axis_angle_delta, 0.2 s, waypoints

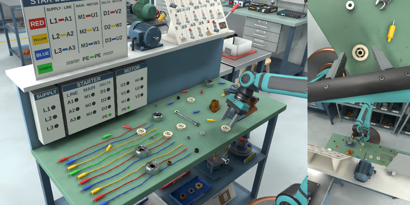R 440 83 48, 12 40 -91, 96 -29 0, 60. Base. Camera -304 1097 811, 70 -53 -48, -60 -80 2

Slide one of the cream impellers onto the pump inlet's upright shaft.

position: 0.2 0.0 -2.0; rotation: -0.03 0.14 0.99 0.6
base: 0.0 0.0 0.0
